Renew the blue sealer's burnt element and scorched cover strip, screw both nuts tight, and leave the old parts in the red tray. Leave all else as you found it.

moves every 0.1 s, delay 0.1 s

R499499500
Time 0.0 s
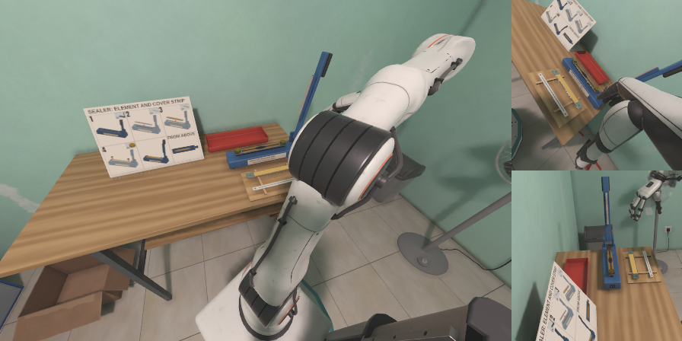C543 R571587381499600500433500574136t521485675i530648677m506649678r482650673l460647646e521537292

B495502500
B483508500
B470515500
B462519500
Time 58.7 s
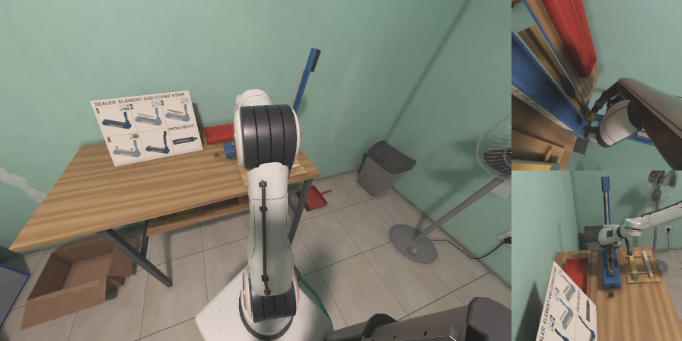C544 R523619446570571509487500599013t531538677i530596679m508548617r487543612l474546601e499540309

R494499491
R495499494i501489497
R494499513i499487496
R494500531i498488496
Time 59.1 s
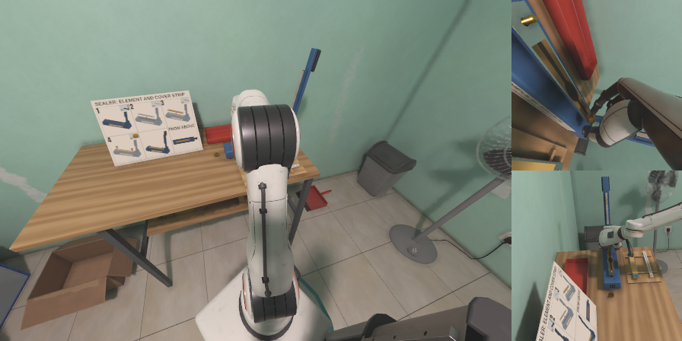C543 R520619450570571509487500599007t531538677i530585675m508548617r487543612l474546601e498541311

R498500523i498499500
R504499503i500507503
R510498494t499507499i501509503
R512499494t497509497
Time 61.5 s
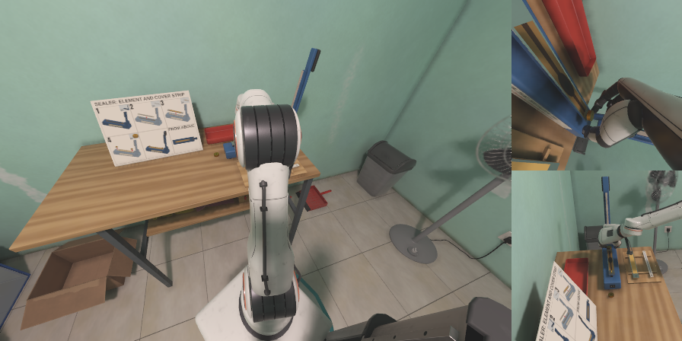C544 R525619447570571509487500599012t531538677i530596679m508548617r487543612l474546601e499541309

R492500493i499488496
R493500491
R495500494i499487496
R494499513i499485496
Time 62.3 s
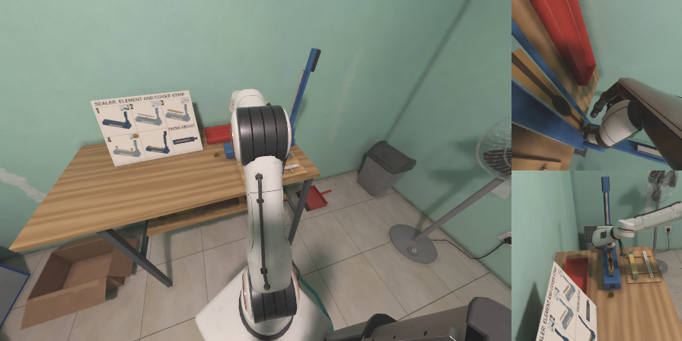C544 R520619453570571508488501599010t533536677i530587677m508548617r487543612l474546601e497544316

R512499495t497510498i500508502
R513499497t494509498
R514499500t491510498
R514499503t492511498
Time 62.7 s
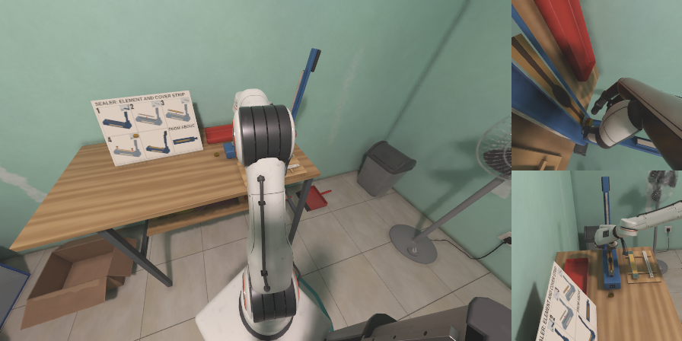C543 R525619451570571508488501599012t528536677i530593678m508548617r487543612l474546601e499543314

R513498506t496512498
R510498507t502513498
R509499504t504510499
R507499487t503505500
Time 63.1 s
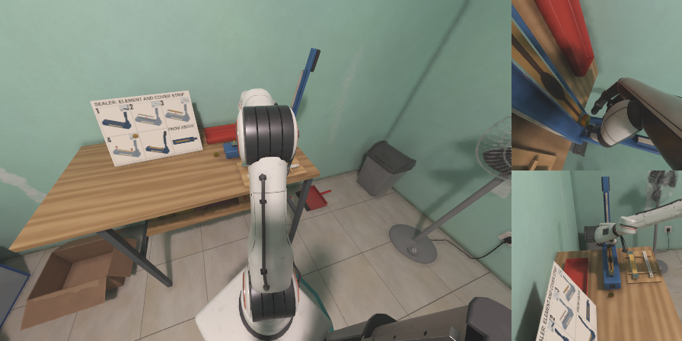C544 R530619453570571508487501599001t527548676i530593678m508548617r487543612l474546601e500543315

R503499471t502497501
R496497477t505489502
R492498494t503491501
R490500502
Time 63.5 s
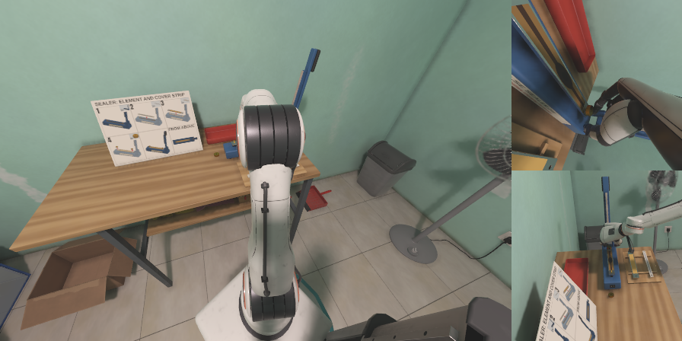C543 R528619447570571510487500599010t531539677i529594678m508548617r487543612l474546601e500540309

R489500501i501499500
R490499498i502498499
R491499497i502496499
R491499495i501493498
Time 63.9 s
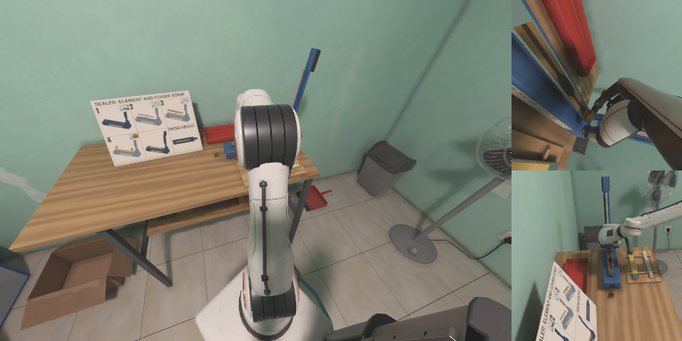C544 R524619447570571509487500599012t531538677i531596679m508548617r487543612l474546601e499541309

R492499493i499490497
R494499491i497487497
R495499494i496485496
R495499513i496484496
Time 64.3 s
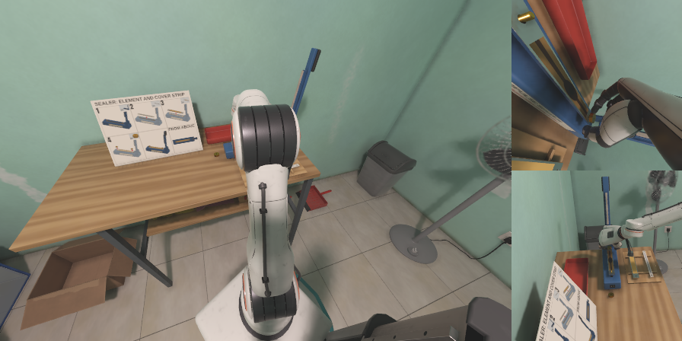C543 R521619446570571509487500599009t531538677i528589677m508548617r487543612l474546601e498540308

R495499531i498486497
R499500523i500499501
R504500503i502510503
R509498494t498507499i502512503
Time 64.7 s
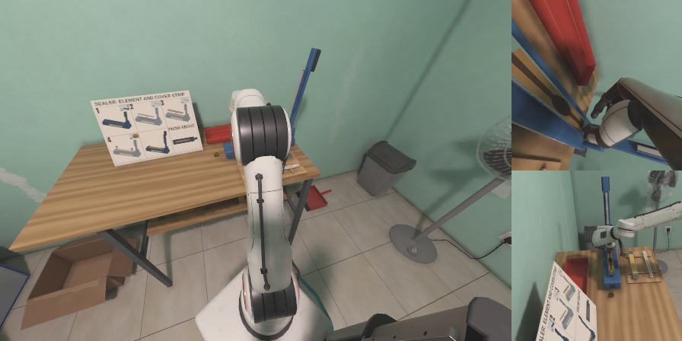C544 R520619453570571508488501599009t532535678i528584677m508548617r487543612l474546601e497543316

R512499495t497509498
R513499497t494509498
R513499500t492510497i501502500
R513499503t493511497
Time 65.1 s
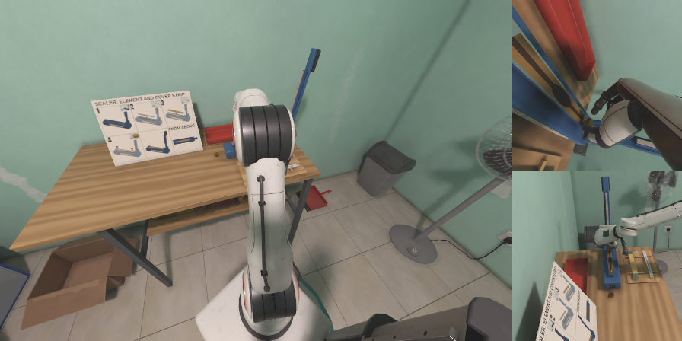C543 R524619451570571508488501599013t530536677i530593678m508548617r487543612l474546601e499543314

R512498504t497513497
R505498498t502515498
R498498491
R496498492t504508500
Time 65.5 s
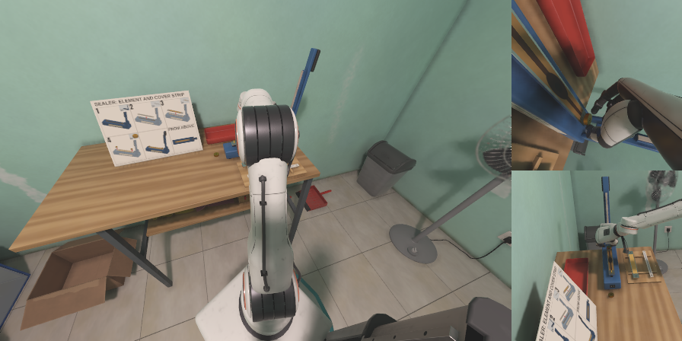C544 R527619450570571509487500599004t526545676i530594678m508548617r487543612l474546601e499542313

Rt503500501
R498499499t502493501
Rt502487501
Rt506487500
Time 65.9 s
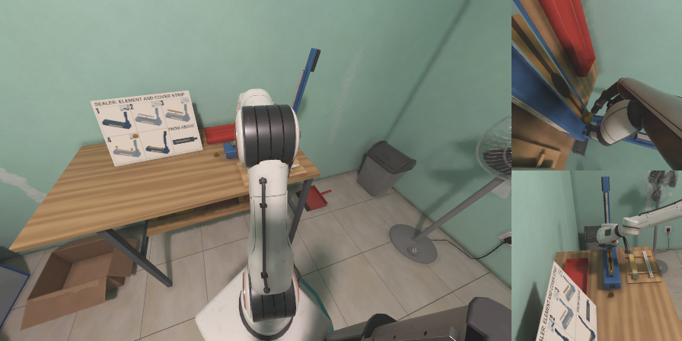C544 R526619450570571509487500599010t528539677i530594678m508548617r487543612l474546601e499542312

Rt505495500
Rt502503500
Rt499505500
Rt499504500
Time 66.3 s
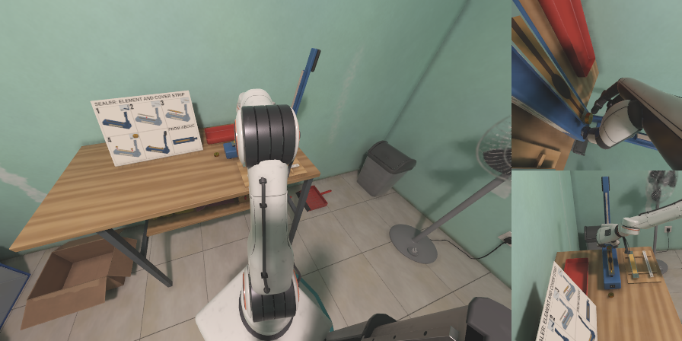C544 R526619450570571509487500599013t532536677i530594678m508548617r487543612l474546601e499542312

Rt499502500
hold
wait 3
R507499491
R513499484
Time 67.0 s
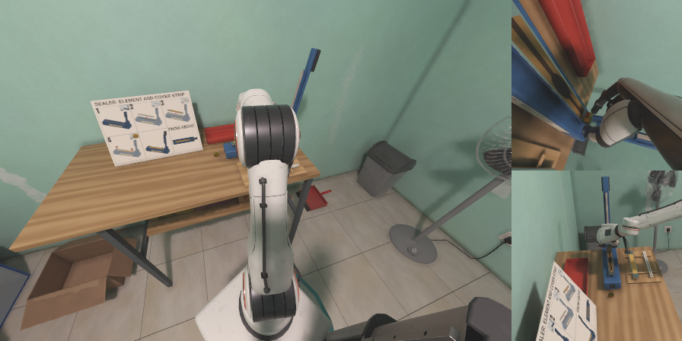C544 R527619448570571509487500599011t531538677i530594678m508548617r487543612l474546601e500541311

R507498489
R496499499
R490500502i500498500
R489499500i499497499
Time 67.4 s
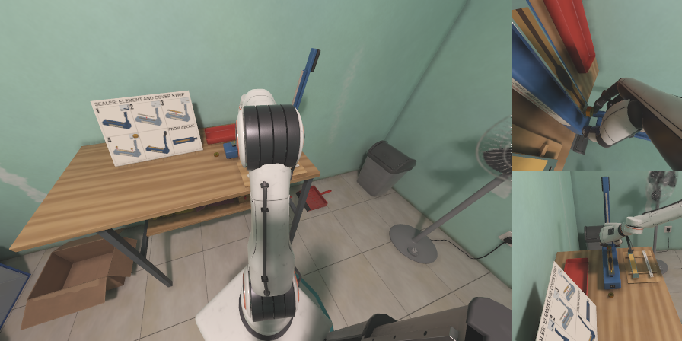C544 R527619447570571509487500599012t531538677i530595679m508548617r487543612l474546601e500540309

R490498498i499495499
R490499497i499492498
R491499495i500489497
R492499493i501487496
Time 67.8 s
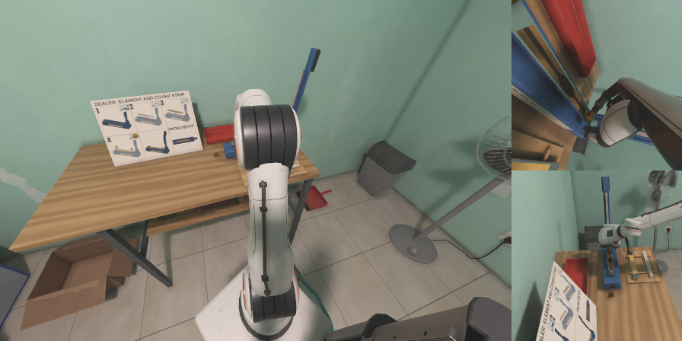C544 R524619446570571509487500599013t531538677i529596679m508548617r487543612l474546601e499540309

R494499491i501484496
R495500493i501482495
R494500512i499482495
R495500530i498486496
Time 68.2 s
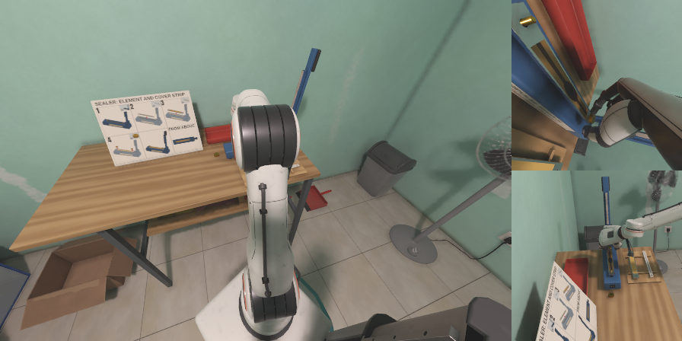C543 R521619448570571509487500599006t531538677i531582675m508548617r487543612l474546601e498541310

R499500523i498500501
R504499504i499512504
R509498495t498507498i500513503
R511500495t497509497i501509502
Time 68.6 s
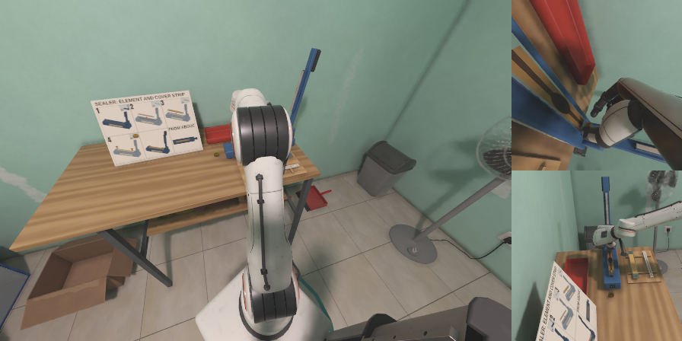C543 R521619452570571508488501599010t533537677i529589677m508548617r487543612l474546601e498543315

R513500497t494510497i501504501
R513499500t491510497
R514498503t492511498i500501500
R513498506t496512499
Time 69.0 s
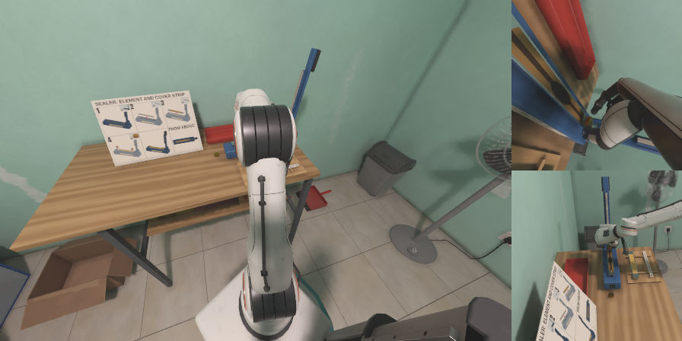C543 R526619452570571508488501599012t527537676i530593678m508548617r487543612l474546601e499543314

R511498507t502513500
R509499504
R507499487t503504501
R503499471t502494501
